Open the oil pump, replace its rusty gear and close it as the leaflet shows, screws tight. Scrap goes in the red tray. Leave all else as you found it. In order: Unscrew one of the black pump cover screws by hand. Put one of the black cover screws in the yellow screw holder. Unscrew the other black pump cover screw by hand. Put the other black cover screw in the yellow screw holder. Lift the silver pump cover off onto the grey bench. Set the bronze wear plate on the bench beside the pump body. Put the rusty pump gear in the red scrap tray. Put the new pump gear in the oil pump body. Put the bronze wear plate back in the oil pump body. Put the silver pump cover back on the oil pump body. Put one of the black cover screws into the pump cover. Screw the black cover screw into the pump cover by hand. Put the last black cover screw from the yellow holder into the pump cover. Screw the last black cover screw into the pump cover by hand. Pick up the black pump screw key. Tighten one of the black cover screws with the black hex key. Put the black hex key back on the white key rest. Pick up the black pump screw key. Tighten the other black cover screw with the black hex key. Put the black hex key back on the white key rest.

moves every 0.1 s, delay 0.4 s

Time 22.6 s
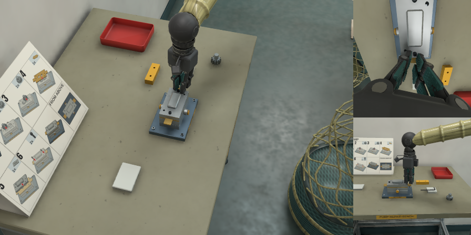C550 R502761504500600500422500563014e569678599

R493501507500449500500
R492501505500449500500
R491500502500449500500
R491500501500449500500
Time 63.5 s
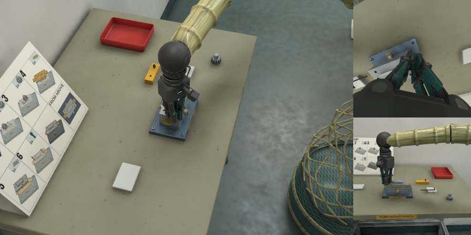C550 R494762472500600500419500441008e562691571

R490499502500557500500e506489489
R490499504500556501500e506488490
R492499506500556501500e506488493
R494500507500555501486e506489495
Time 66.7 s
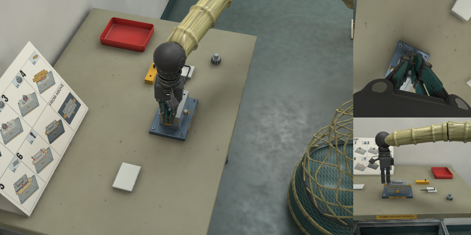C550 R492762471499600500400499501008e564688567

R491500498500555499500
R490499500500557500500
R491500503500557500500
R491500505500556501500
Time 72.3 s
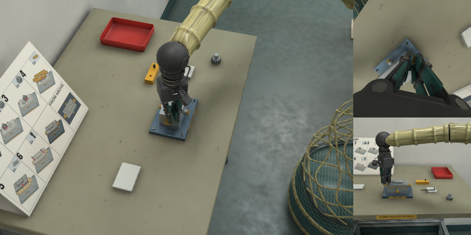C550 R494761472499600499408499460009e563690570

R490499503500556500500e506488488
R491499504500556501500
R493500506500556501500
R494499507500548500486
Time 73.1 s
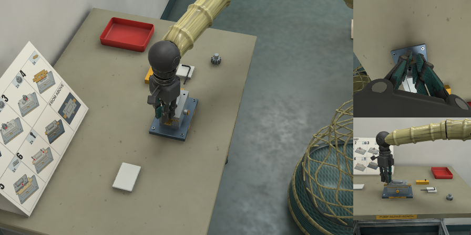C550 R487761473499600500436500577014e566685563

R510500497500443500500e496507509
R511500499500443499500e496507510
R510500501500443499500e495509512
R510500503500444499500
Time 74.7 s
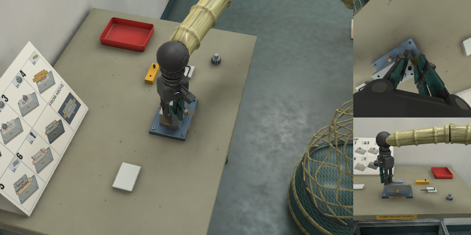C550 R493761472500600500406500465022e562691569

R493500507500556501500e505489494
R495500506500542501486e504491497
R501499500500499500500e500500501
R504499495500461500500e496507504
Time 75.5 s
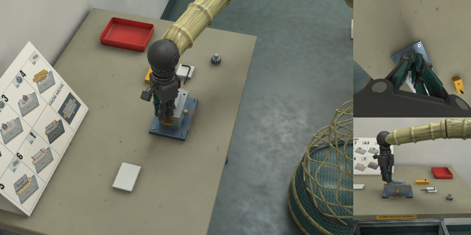C550 R487761473500600500443500582009e566684563

R510499501500444499500e495509512
R509499503500447499513e496509513
R503499502500482499500
R496499498500526499504
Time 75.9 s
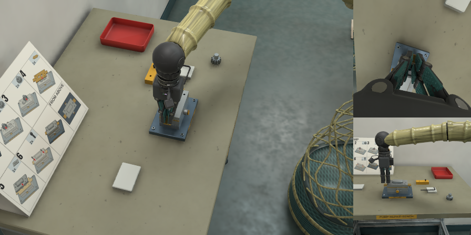C550 R491761471499600500401499514009e564688566

R492500497500551499500
R491500499500557499500
R490500502500557500500
R490500504500556501500e505488489
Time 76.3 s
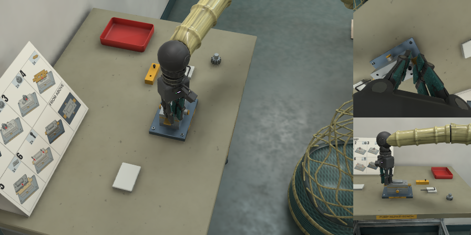C550 R494761472499600499411499454021e562691571

R492499505500556501500
R494499506500556500500
R496500505500535500486
R501500499500491500500
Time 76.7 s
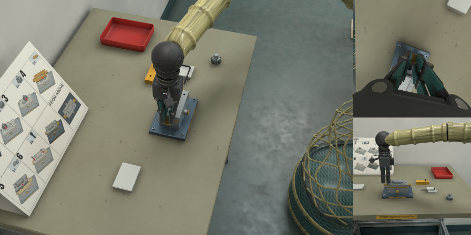C550 R490761472500600499405500531014e564688565

R506500494500456500500
R508500494500445500500
R509500496500443500500e496507507
R510500498500443499500
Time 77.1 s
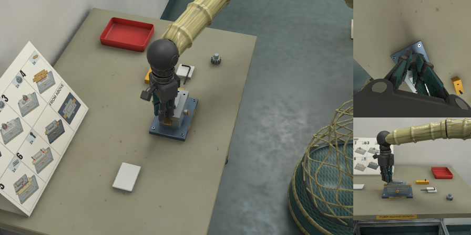C550 R487761474500600500450500587012e566684563

R510500500500444499500
R510500502500444499500
R509500503500451499514
R502500501500491499500
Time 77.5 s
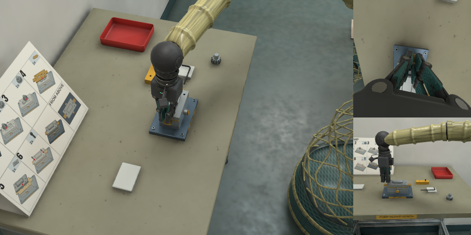C550 R490761471499600500405499531008e564687565

R494500498500533499506
R491500497500553500500
R491499499500556500500e505490487
R491499503500556500500e506489489
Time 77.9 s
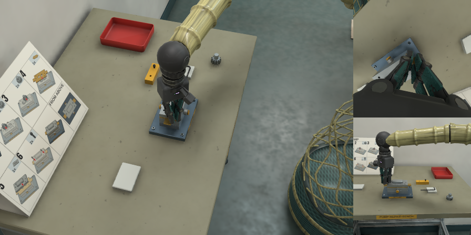C550 R494761472499600499412499452008e562691570

R490499505500556500500e506489491
R492500505500556500500
R493500507500556501486
R497499504500527501500
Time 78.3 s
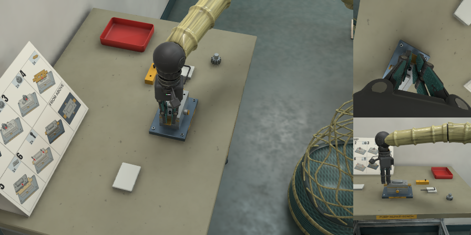C550 R491761471500600500401500515014e563689566

R503499497500481500500
R506499494500452500500
R508499494500444500500
R509499496500443500500
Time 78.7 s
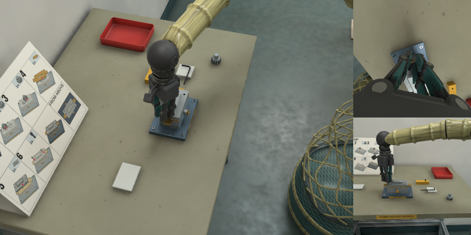C550 R487761474500600500446500584014e566684562

R510499498500444499500e496508510
R510499500500444499500e496507511
R510499503500444499500e496508513
R509499504500451499500e496508512
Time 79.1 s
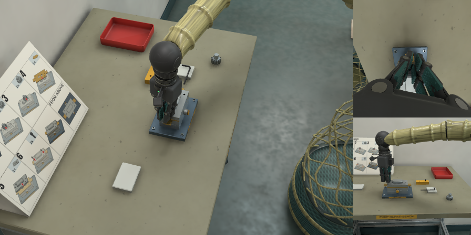C550 R489761472499600500411499546009e564687564

R505499503500472499500e498504506
Re499501500
hold
hold
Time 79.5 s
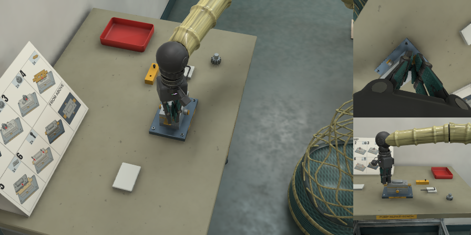C550 R493761471499600499407499464009e563690570

hold
R496500499501524500513
R492500497501547500505
R490500498500556500500
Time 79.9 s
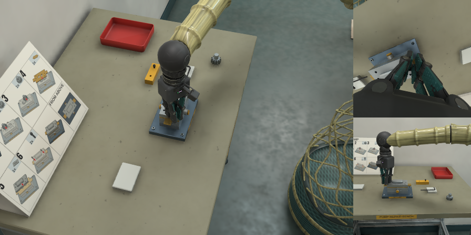C550 R495761472500600499419500442009e562691571

R490500499500557501500
R491499502500556501500
R491499504500556500500
R492499506500556500500e506488493
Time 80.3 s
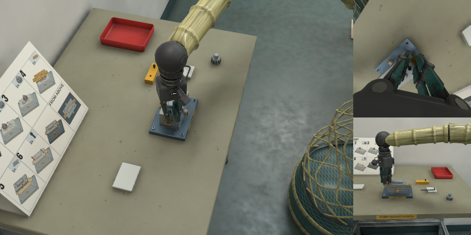C550 R492761471500600500401500483014e563690568

R493500507500556501486e507486494
R498499503500526501500e504492498
R503499497500481500500
R506500494500453500500
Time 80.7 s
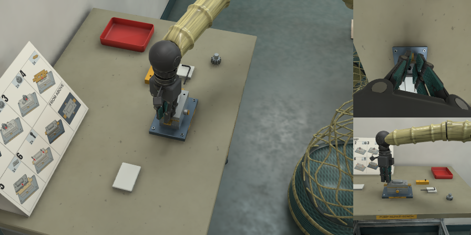C550 R488761473500600500422500563014e564687564

R508500494500444500500
R510500496500443499500
R510500498500444499500
R510500500500444499500
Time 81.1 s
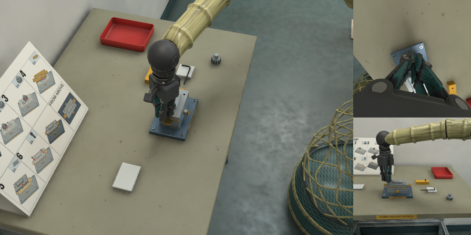C550 R488761473500600500430500572008e565685563

R510500503500444499500e496507513
R507500503500458499514
R500500501500500499500
R493500498500539499506
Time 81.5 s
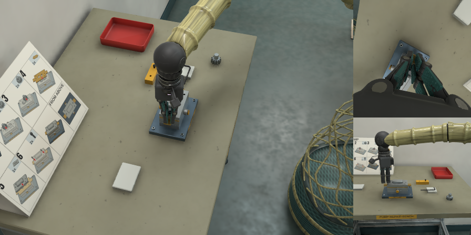C550 R492761471499600500400499495008e563689567

R491500497500555499500
R491500499500557500500
R491499503500556501500e505489489
R490499505500556501500e506488491
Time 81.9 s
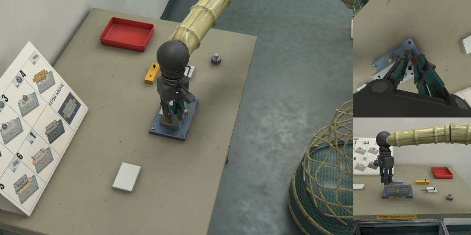C550 R493761472500600499406500467021e562691570

R492499506500556500500e506489493
R494500507500553500486
R498499503500518501500
R504499496500473500500
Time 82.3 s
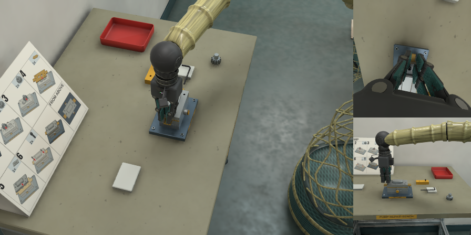C550 R489761472500600500413500549014e564688565

R507499494500449500500
R509499494500443500500
R510499496500443500500
R510499498500443499500e497507510
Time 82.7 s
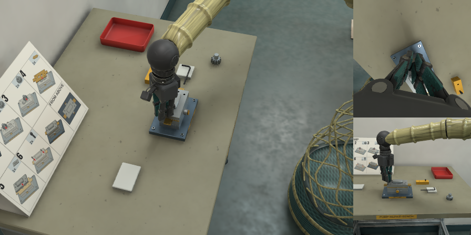C550 R487761473499600500443500582009e566684563

R510499501500444498500
R510499503500444499500
R506499503500465499513
R498499500500510499500
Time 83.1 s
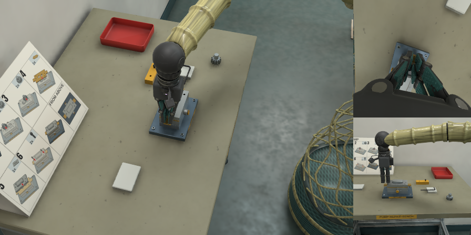C550 R491761471499600500401499512009e564688566

R493500497500544499500
R491501498500555500492
R490500501500557500500
R491499503500556500500e505489488
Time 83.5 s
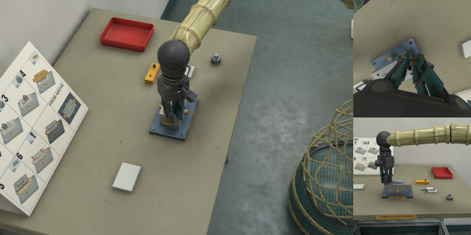C550 R494761472500600499411499454020e562691571

R491499504500556500500e506487490
R493499506500556501500
R495500507500548501486
R499499502500509500500
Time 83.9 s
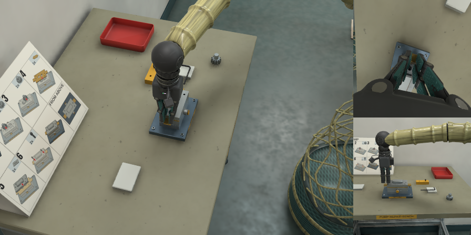C550 R490761472500600499406500534014e563689566

R503500496500467500500
R507500494500448500500
R508500494500444500500
R510500496500443500500
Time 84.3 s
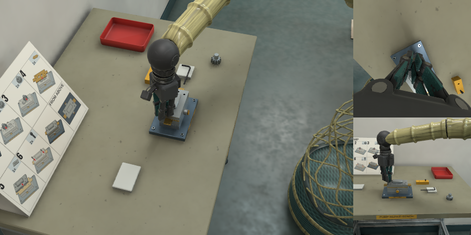C550 R487761474499600500450500587008e566684563

R510500498500443499500e497507510
R510500501500443499500
R510500503500444499500
R507500503500459499500
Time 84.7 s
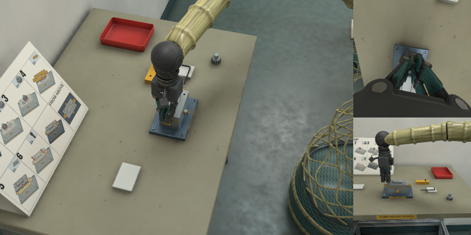C550 R490761471499600500404499529008e564688565

R503500502500482499500
R501500500501496499500
hold
R501500500500501500514
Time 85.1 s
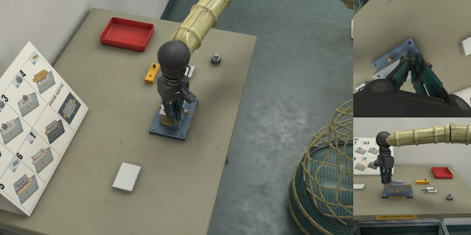C550 R494761472499600499414499449008e562691570

R498500499499515500500
R494500497500537500500
R491500497500552500493
R490499498500556500500
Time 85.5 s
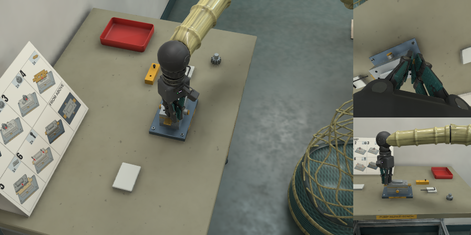C550 R495761472500600500419500442008e562692571

R491500501500556500500e506489488
R491500503500556501500
R491499505500556501500
R493499507500556500500
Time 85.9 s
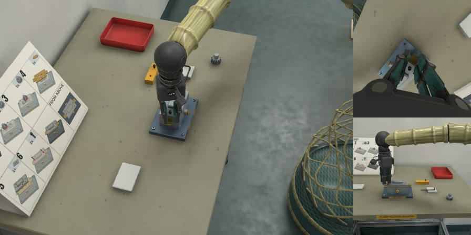C550 R492761471500600499400500496017e563690568

R495500506500542500486
R500499500500500501500
R505499494500462500500
R508500494500446500500
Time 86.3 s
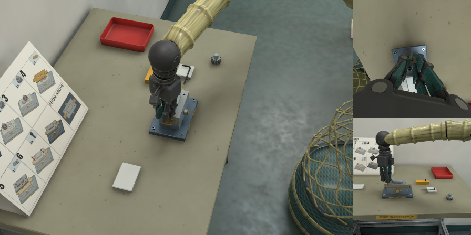C550 R488761473500600500431500572014e565686564

R509500495500443500500e496508508
R510500497500443499500e497507508
R511500499500443499500
R510500502500444499500
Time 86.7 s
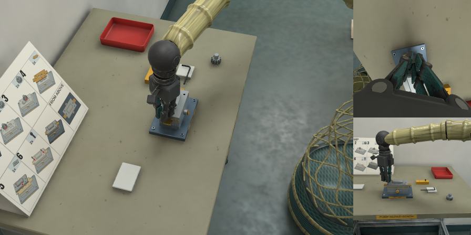C550 R488761472500600500422500563009e565686563

R509499504500448499513
R503500502500483499500
R495500499500527499505
R492500497500550499500
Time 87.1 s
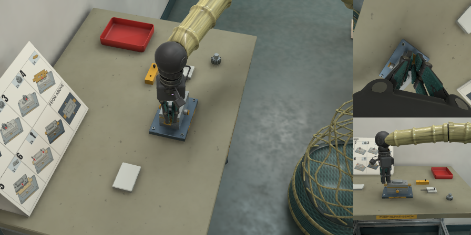C550 R493761471499600500402499481009e563689567

R491500498500556499500
R490499502500557500500e505489487
R491499504500556501500
R492499505500556501500
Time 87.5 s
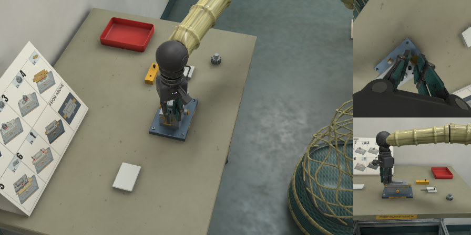C550 R492761472500600499402500479015e562691569

R493500507500556500500
R496500505500534500486
R502499498500490500500
R506499494500457500500
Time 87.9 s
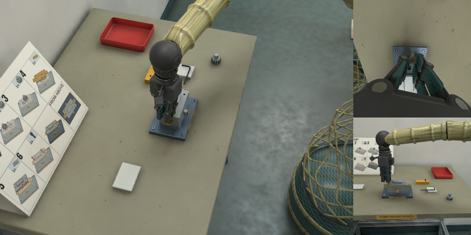C550 R488761472500600500420500560014e564687564

R508499494500445500500e496508506
R509499495500443500500e497507508
R510499498500444499500e496508510
R510499500500444499500e495509512
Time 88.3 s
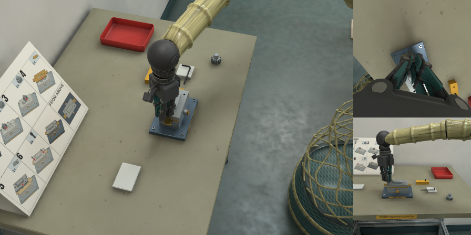C550 R488761473500600500433500575008e565685563

R510499502500444499500e495510513
R509499503500452499514e496508511
R502500501500491499500e499502501
R495500498500533499505
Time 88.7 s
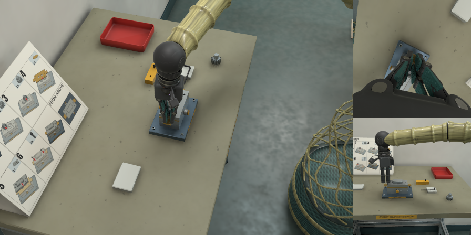C550 R492761471499600500400499499008e563689566

R491500497500552499500
R490500499500557500500
R490500502500557500500
R491499504500556500500e505490491
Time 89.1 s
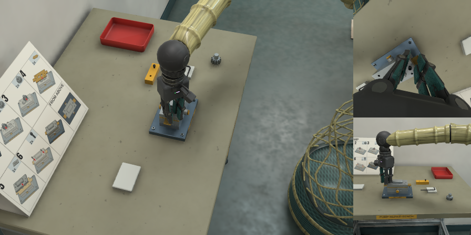C550 R493761472500600499407499463022e562691570

R492499506500556501500e506487493
R494499507500556501486e506487495
R498500504500526500500
R502499498500481500500
